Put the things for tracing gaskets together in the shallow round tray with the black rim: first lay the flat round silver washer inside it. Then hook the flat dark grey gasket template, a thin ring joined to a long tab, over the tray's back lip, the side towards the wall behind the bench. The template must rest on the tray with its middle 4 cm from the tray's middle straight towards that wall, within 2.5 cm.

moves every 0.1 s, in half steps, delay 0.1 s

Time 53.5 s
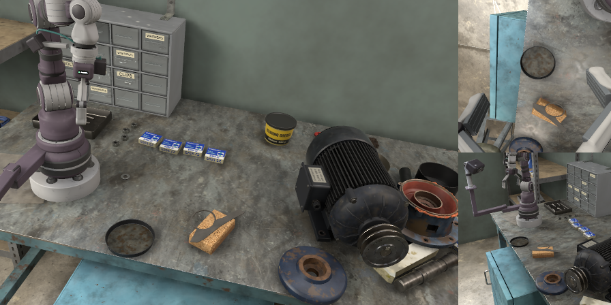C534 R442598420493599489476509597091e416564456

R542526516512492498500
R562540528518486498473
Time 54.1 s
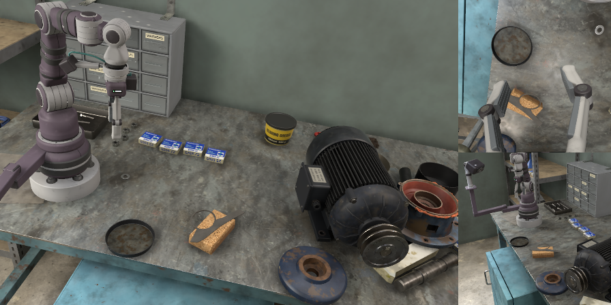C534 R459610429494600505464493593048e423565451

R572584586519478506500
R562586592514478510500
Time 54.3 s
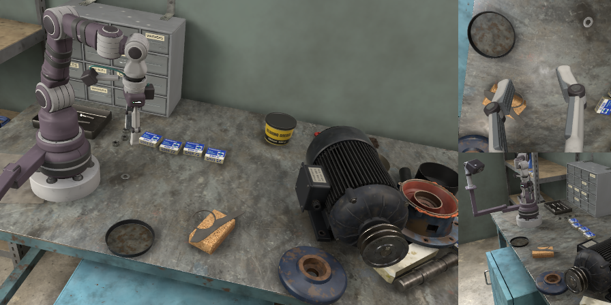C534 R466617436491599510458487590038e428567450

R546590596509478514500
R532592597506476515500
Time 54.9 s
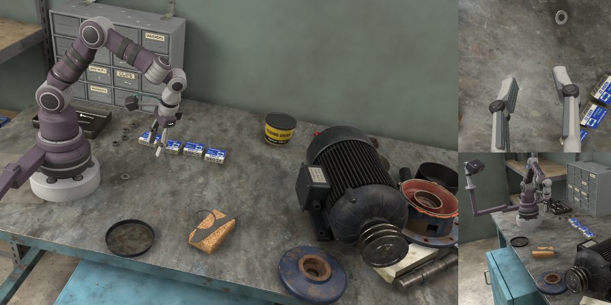C534 R471641461474596507441479578037e442573461

R462576565478462515500
R457562552475462513500
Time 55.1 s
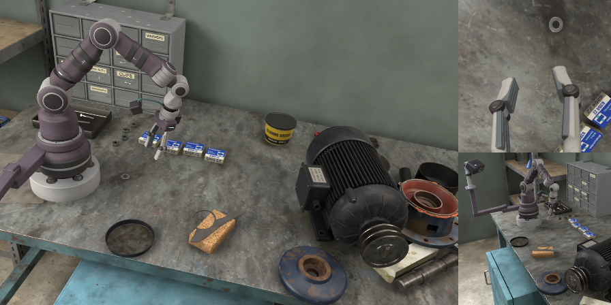C534 R468648467470595497433481572037e444575467

R454550538474460512500
R455540527473460508500
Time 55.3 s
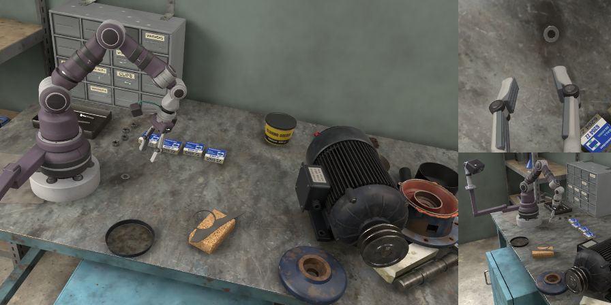C534 R464653471467593486426484565037e444577473

R458534518474460505500
R459528511474462505500
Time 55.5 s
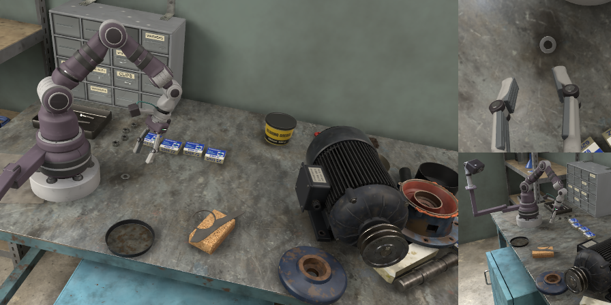C534 R460656473468591474419487557037e443578478

R462526506475462503500
R466524500475460503500
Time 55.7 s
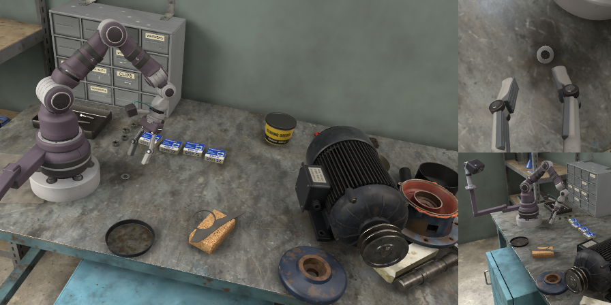C534 R457658473470588464413490548037e441580482

R470522498475460501500e481516541
R473522495475458501500e485518533
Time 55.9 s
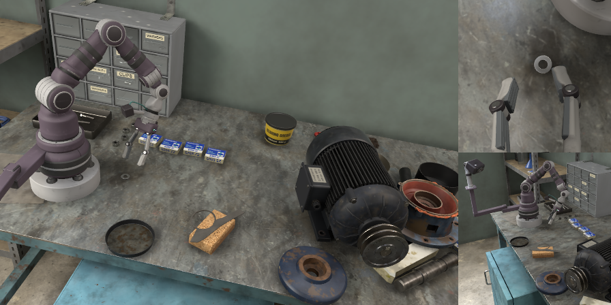C534 R454660473475585454408493538037e439581486

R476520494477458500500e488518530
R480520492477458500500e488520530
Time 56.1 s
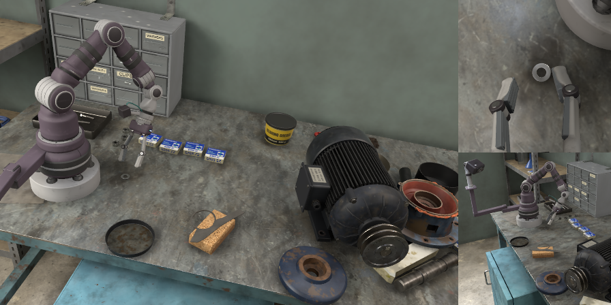C534 R452662472481582445404496527037e438583489

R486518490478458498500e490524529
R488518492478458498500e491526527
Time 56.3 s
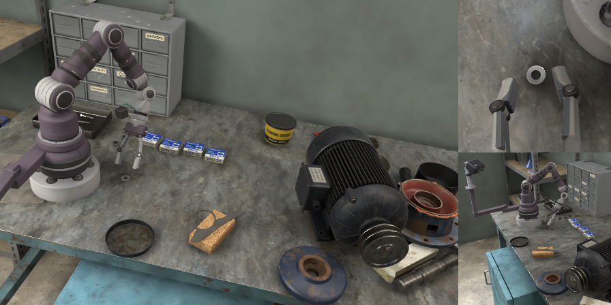C534 R451664472489578438401497515037e437585491

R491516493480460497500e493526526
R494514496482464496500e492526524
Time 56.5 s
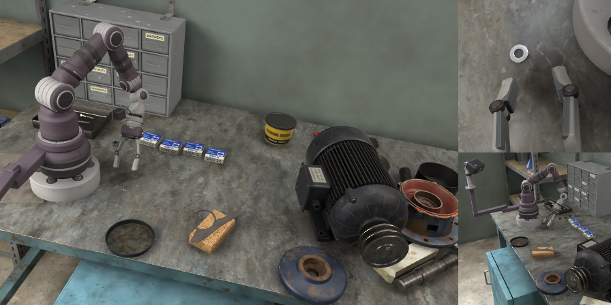C534 R450665471498574432400499502037e436587494

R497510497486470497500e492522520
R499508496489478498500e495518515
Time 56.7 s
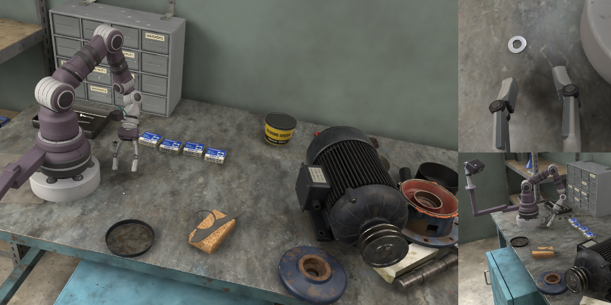C534 R449666471505570429400500493037e436589496

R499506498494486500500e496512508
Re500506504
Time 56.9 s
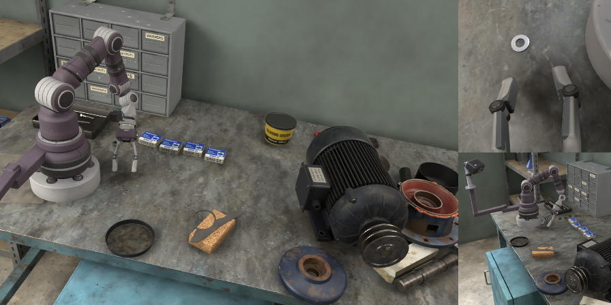C534 R449667470509568428401500488037e435590497

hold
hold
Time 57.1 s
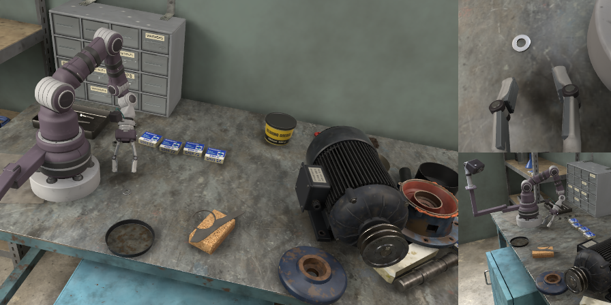C534 R449667470510568428401500486037e435591497

R505500485
R509500467e523498483
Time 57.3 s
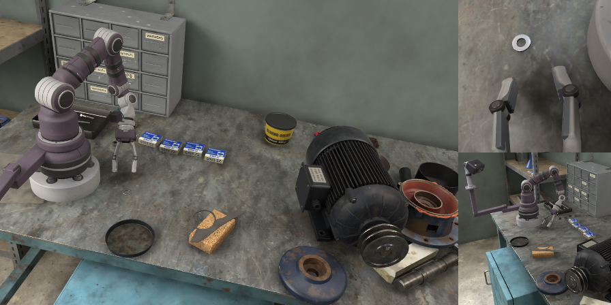C534 R449667470510568428401500486037e435590497

R518500444e540496470
R522498432e544496464
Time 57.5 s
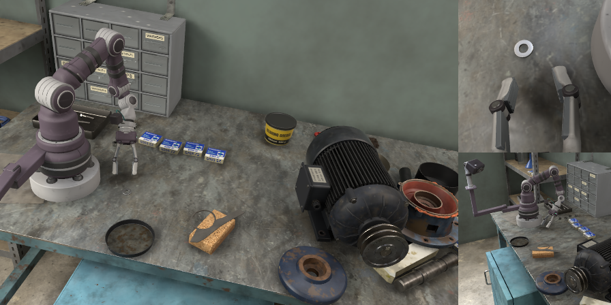C534 R451667466509568428401500487037e439590494

R521498435
R517498447
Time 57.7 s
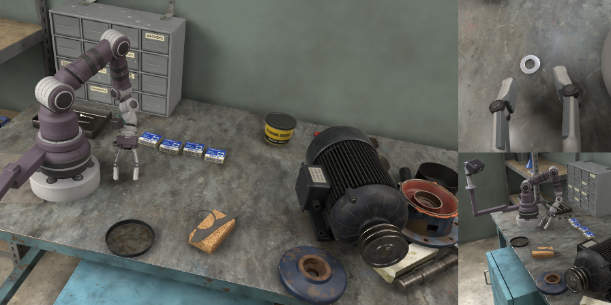C534 R453667460509568428401499487037e442590491

R510500469
R505500485
